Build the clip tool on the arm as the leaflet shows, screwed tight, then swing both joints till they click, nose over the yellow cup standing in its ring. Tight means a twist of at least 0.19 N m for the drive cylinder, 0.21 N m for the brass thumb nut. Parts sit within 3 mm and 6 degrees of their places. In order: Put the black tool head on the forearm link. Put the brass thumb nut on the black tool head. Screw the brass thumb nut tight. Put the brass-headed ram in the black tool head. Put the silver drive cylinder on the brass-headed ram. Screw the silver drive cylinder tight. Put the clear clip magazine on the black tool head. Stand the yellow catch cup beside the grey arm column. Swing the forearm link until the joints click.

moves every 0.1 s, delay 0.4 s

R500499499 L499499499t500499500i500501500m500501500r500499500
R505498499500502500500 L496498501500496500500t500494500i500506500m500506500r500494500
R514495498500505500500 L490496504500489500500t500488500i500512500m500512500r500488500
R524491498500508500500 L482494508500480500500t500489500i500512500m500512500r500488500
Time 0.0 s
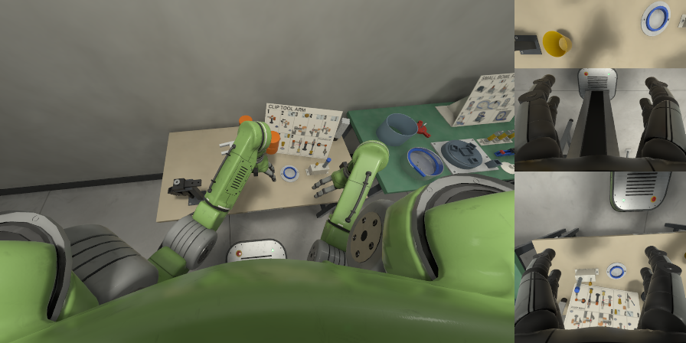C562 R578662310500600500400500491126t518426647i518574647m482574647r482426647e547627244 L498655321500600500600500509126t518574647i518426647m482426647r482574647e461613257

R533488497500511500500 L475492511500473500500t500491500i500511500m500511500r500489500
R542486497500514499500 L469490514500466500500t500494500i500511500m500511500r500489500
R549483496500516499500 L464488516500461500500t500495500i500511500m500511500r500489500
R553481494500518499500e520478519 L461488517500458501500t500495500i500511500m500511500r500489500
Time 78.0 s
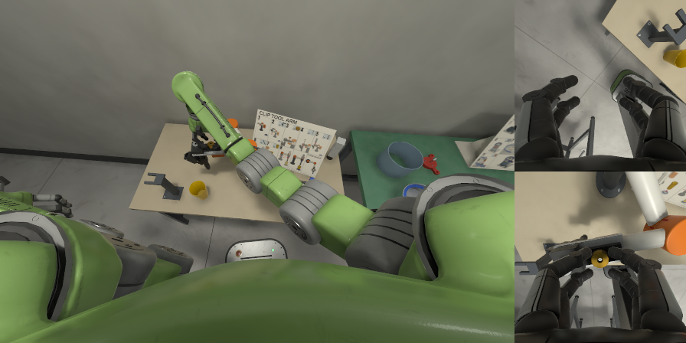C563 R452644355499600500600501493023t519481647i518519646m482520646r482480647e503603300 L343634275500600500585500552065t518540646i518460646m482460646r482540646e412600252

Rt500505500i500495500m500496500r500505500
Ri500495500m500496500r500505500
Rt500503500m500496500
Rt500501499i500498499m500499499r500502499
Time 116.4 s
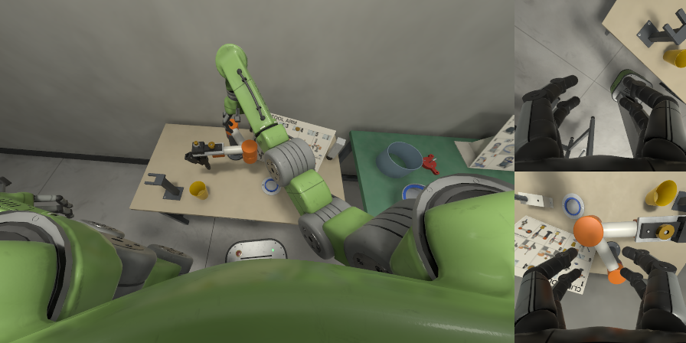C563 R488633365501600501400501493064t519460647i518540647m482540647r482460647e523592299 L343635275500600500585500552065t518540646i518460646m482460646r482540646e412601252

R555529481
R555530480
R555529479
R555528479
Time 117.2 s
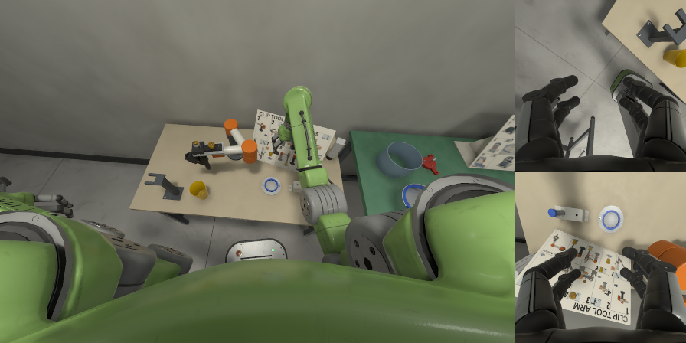C563 R535655353501600501400501493064t519460647i518540647m482540647r482460647e545613279 L343635275500600500585500552065t518540646i518460646m482460646r482540646e411601252

R543521483
R533516487
R524512490
R514506494
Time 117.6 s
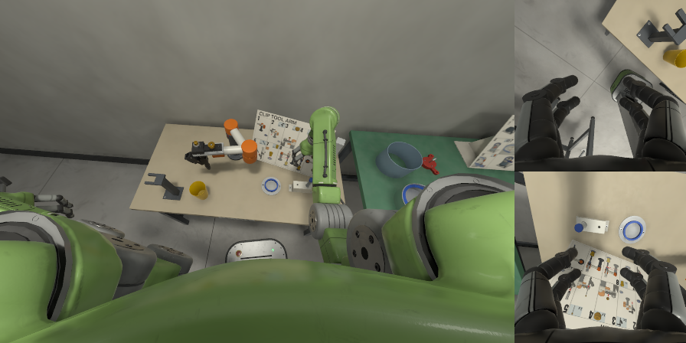C562 R557667345501600501400501493064t519460647i518540647m482540647r482460647e551621269 L343635276500600500585500552065t518540646i518460646m482460646r482540646e411601252

hold
hold
hold
hold
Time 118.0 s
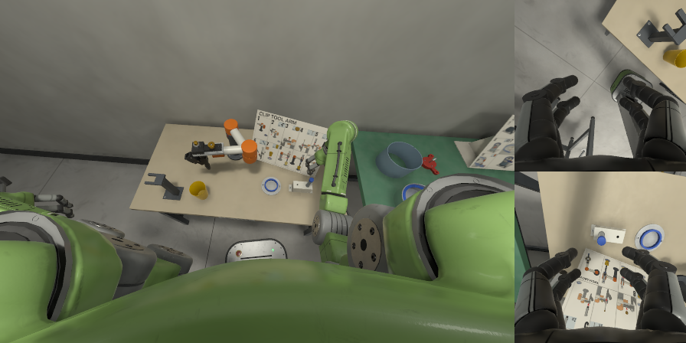C562 R572674339501600501400501493064t519460647i518540647m482540647r482460647e554625265 L343635276500600500585500552065t518540646i518460646m482460646r482540646e411601252

hold
R500500500
hold
hold
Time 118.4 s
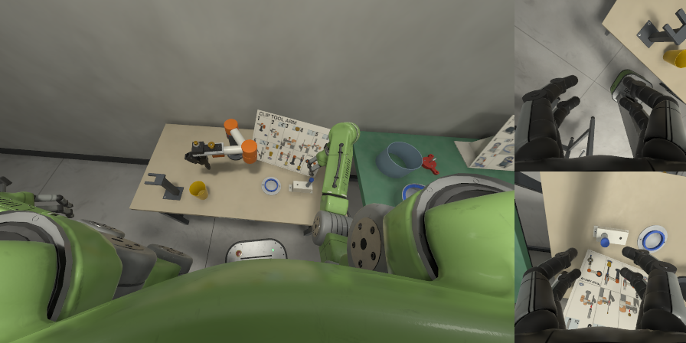C563 R573675339502600501400502493064t519460647i518540647m482540647r482460647e554625265 L343635276500600500585500552065t518540646i518460646m482460646r482540646e411601252

hold
B499498503
B497494513
B495487528
B492480543
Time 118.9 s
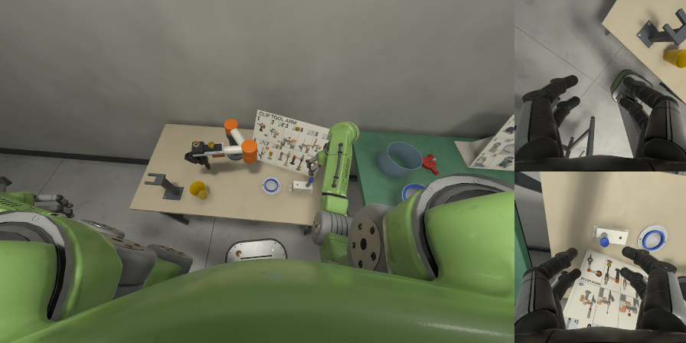C563 R573675339502600501400502493064t519460647i518540647m482540647r482460647e554625265 L343635276500600500585500552065t518540646i518460646m482460646r482540646e411601252

R503500498 B489474556
B487470565
B487467571
B487465574
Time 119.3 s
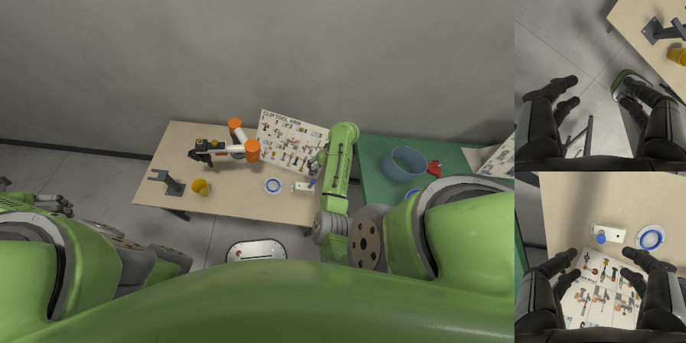C563 R574675339502600500400502493064t519460647i518540647m482540647r482460647e555625264 L343636275500600500585500552065t518540646i518460646m482460646r482540646e412601252

B487465575
B487467571
B488470564
B490474554
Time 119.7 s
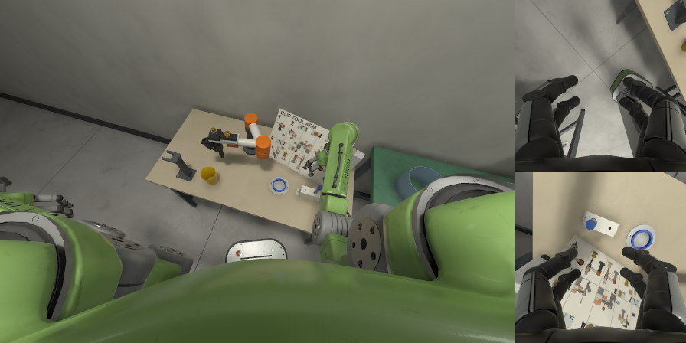C562 R573675339502600501400502493064t519460647i518540647m482540647r482460647e553625265 L343635276500600501585500553065t518540646i518460646m482460646r482540646e410601256

B492480542
B494488528
B497495513
hold
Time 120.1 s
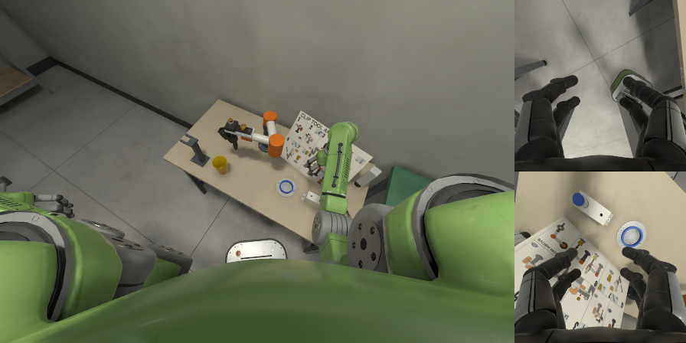C562 R573675339502600500400502493064t519460647i518540647m482540647r482460647e553625265 L343635276500600501585500552065t518540646i518460646m482460646r482540646e410601255

hold
hold
hold
hold
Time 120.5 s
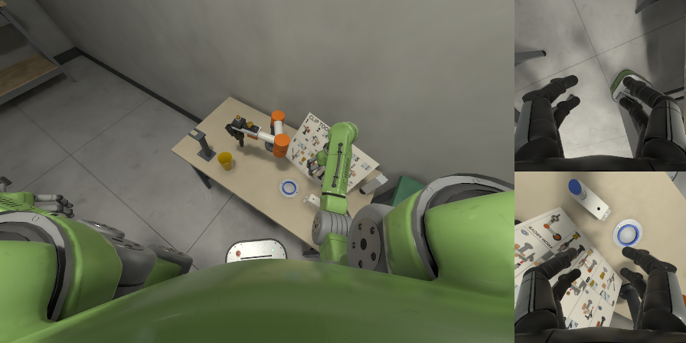C562 R572675340502600501400502493064t519460647i518540647m482540647r482460647e553625266 L342635276499600501585500552065t518540646i518460646m482460646r482540646e410601253

hold
hold
hold
hold
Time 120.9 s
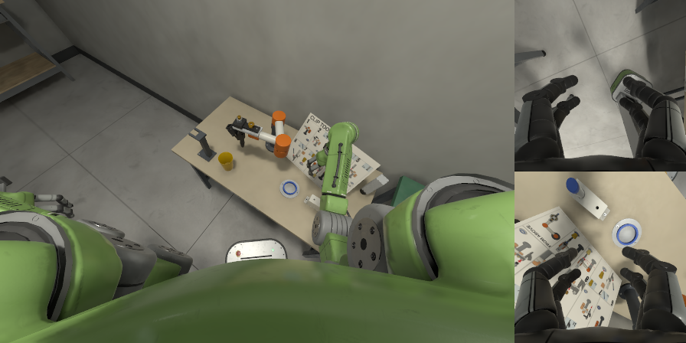C563 R573675339502600500400502493064t519460647i518540647m482540647r482460647e554625265 L343635276500600500585500552065t518540646i518460646m482460646r482540646e411601252

R511496500500503500500
R523492501500506500500
R536488502500509500500
R545485503500512500500
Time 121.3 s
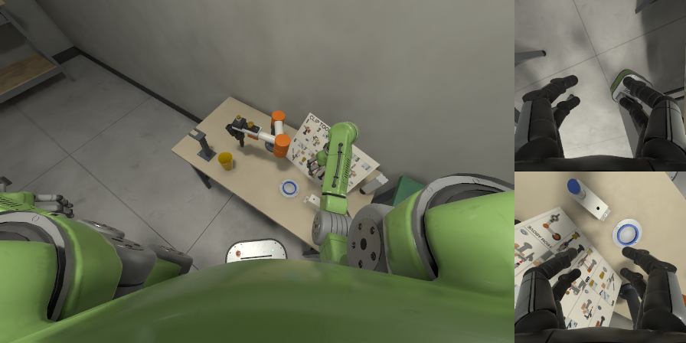C562 R573675339502600501400502493064t519460647i518540647m482540647r482460647e554625265 L343635276500600500585500553065t518540646i518460646m482460646r482540646e411601253

R554481503501515501500
R561478503501517500500
R564478502500517500500
R564478501500516500500
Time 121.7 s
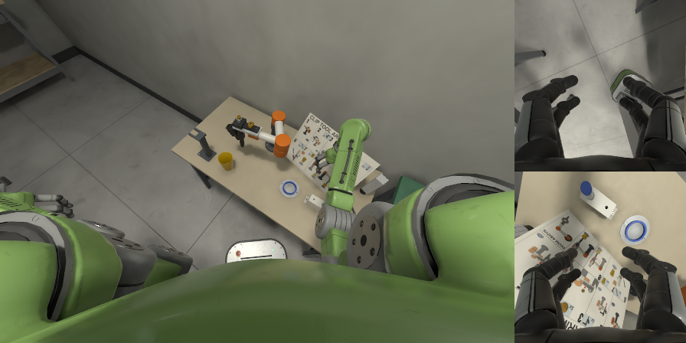C562 R584671340502600500400502503064t519460647i518540647m482540647r482460647e556624268 L343635276500600500585500552065t518540646i518460646m482460646r482540646e411601252

R565481501500516499500
R566485502500516499500
R566492504500515499500
R567497506501514499500
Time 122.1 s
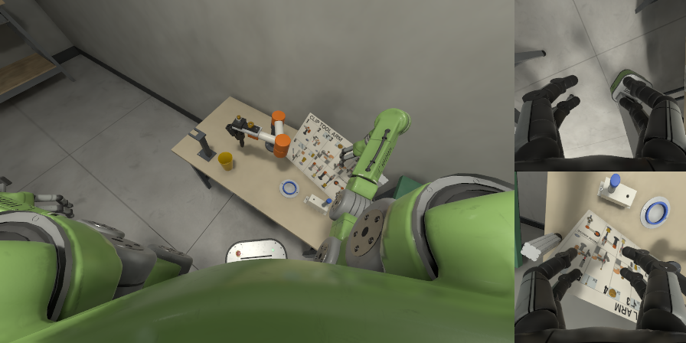C563 R608663342500600500404500526064t519460647i518540647m482540647r482460647e567617276 L343635276500600500585500552065t518540646i518460646m482460646r482540646e411601252

R567504507501514499500
R564510505501515499500
R550525497501518498500
R532539489501521498500
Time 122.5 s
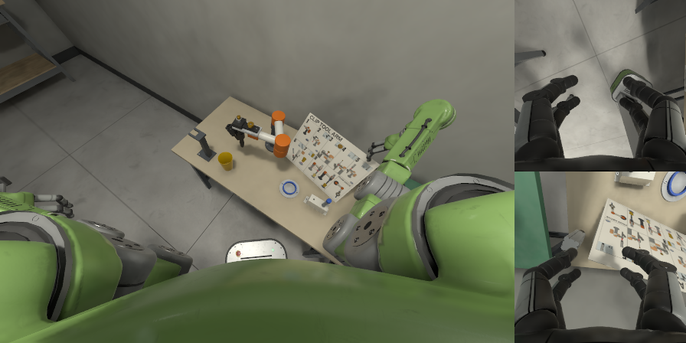C563 R636658343500600499412500547064t519460647i518540647m482540647r482460647e583608286 L343635276500600500585500552065t518540646i518460646m482460646r482540646e411601252

R506544482500519498500e499523491
R487539481500515498500e484534484
R479533482501511499500e479534483
R484523487501508499500
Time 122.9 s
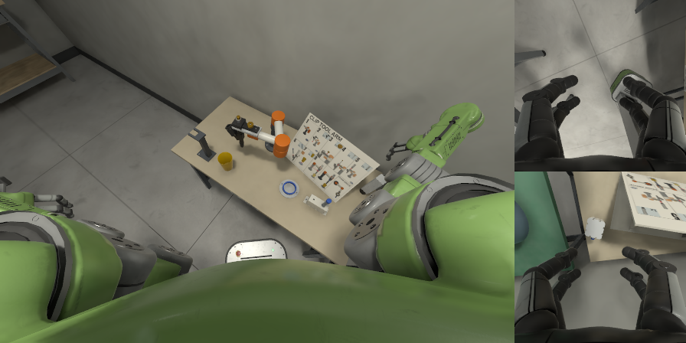C563 R659666343499600499426499567064t519460647i518540647m482540647r482460647e600599293 L343635275500600500585500552065t518540646i518460646m482460646r482540646e410601252

R491513493500505499500
hold
hold
hold
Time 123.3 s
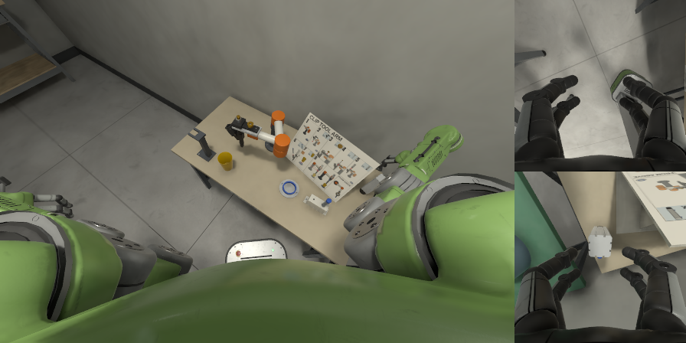C563 R656681337499600500441500581064t519460647i518540647m482540647r482460647e598609288 L343635275500600500585500553065t518540646i518460646m482460646r482540646e411601252

hold
hold
hold
hold
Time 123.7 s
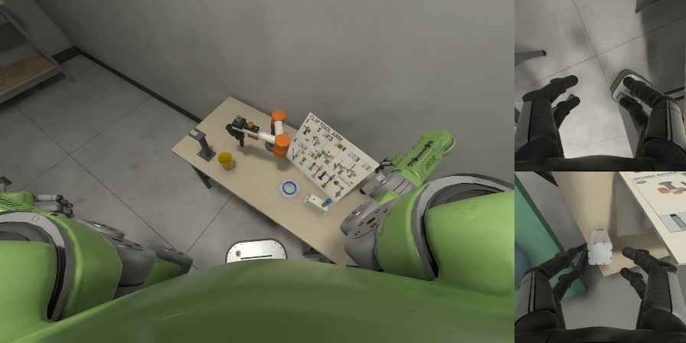C563 R654683336500600500444500583064t519460647i518540647m482540647r482460647e595612287 L343635276500600500585500552065t518540646i518460646m482460646r482540646e411601252

R499499499
hold
R499500499
hold
hold
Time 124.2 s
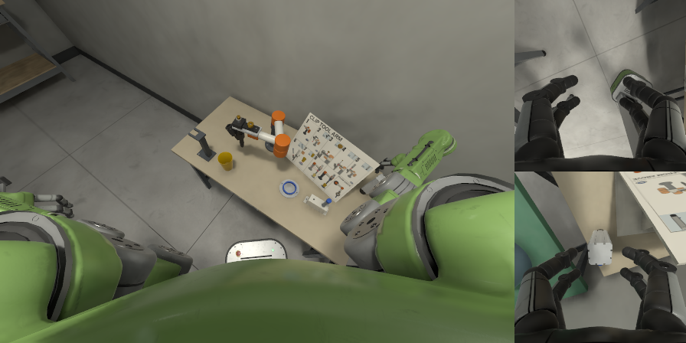C563 R654683336500600500443500582064t519460647i518540647m482540647r482460647e596612287 L343635276500600500585500552065t518540646i518460646m482460646r482540646e411601252

hold
R500504498e502493500
R500510498e502495501
R501516498501501500500
R500521498
R501520499
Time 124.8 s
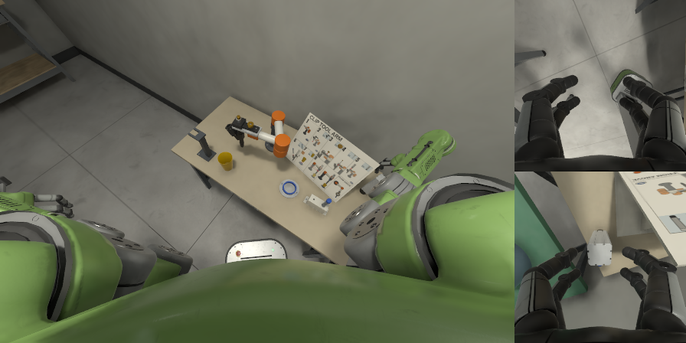C563 R654683336500600500443500582064t519460647i518540647m482540647r482460647e595612286 L343635276500600500585500552065t518540646i518460646m482460646r482540646e411601252

R500518500
R499514499500500500500
R499510499
hold
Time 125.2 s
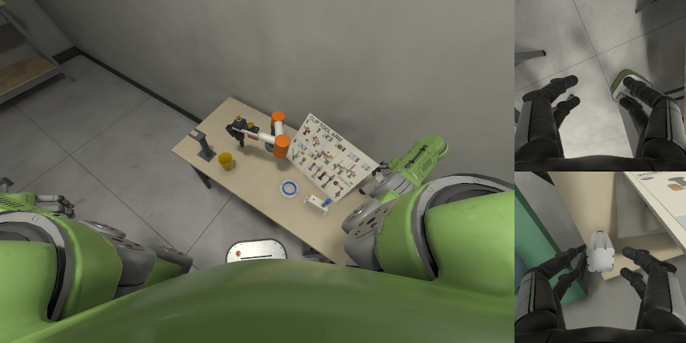C563 R654689335500600500444500583064t519460647i518540647m482540647r482460647e596612287 L343636276500600500585500552065t518540646i518460646m482460646r482540646e411602252

R500501499
hold
hold
hold
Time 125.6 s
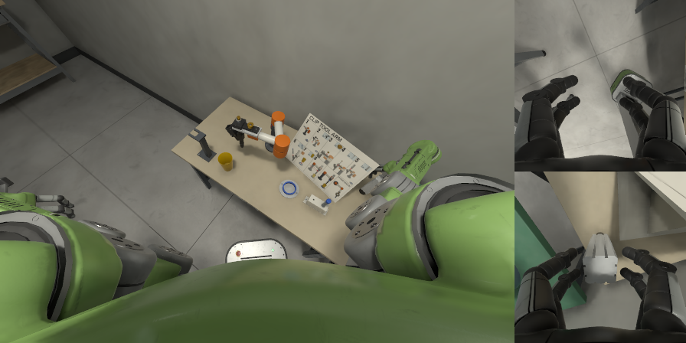C563 R654697335500600500444500583064t519460647i518540647m482540647r482460647e597613288 L343636276500600500585500552065t518540646i518460646m482460646r482540646e411602252

Rt500505500i500495500m500495500r500505500
hold
Rt500505500i500495500m500495500r500505500
Rt500505500i500495500m500495500r500505500
Rt500505500i500495500m500495500r500505500
Rt500505500i500495500m500495500r500505500
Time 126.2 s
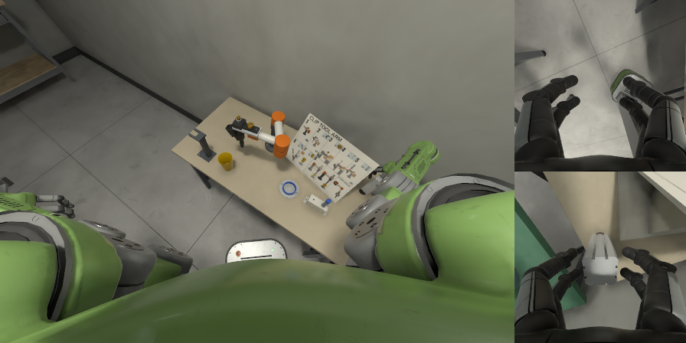C563 R654697335500600500444500583063t519461647i518539647m482539647r482460647e598613288 L343636276500600500585500552065t518540646i518460646m482460646r482540646e411602252

Rt500506500i500494500m500494500r500506500
Rt500506500i500494500m500494500r500506500
Rt500502500i500494500m500494500r500506500
Rt500506498i500492498m500492498r500508498
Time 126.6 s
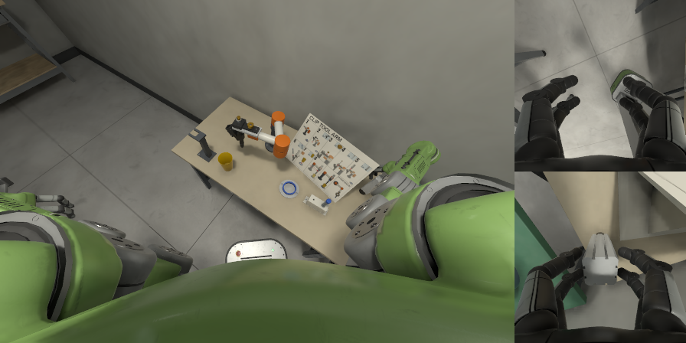C563 R654697335500600500444500583050t519468647i518533647m482533647r482467647e598613288 L343636276500600500585500552065t518540646i518460646m482460646r482540646e411602252

Rt500516494i500477492m500477492r500522492
Rt500526490i500465485m500465485r500535485
R500496499t500528489i500462483m500462483r500538483
R500491499
R500484499
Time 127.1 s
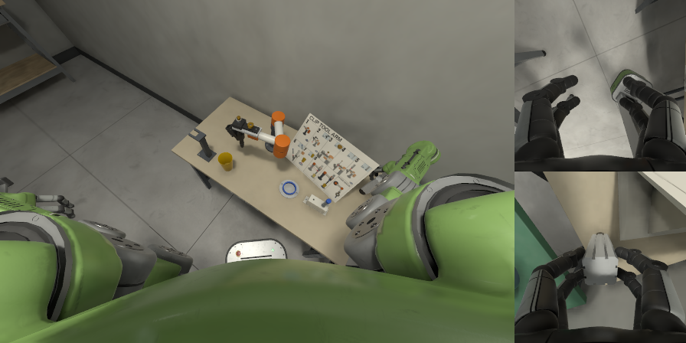C563 R654697336500600500444500583041t519471647i518529647m482529647r482471647e598613288 L343636276500600500585500552065t518540646i518460646m482460646r482540646e411602252

R500477500
R499475499
R500478499
R500486499
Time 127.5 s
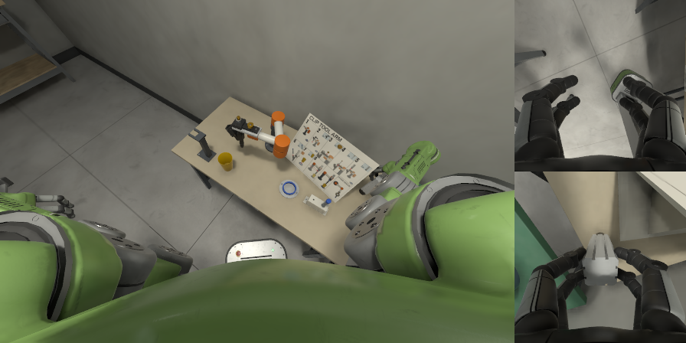C563 R654697335499600500444500583038t519473646i518528647m482528647r482473646e597613287 L343636275499600500585500552065t518540646i518460646m482460646r482540646e410601252

R500493499
hold
hold
hold
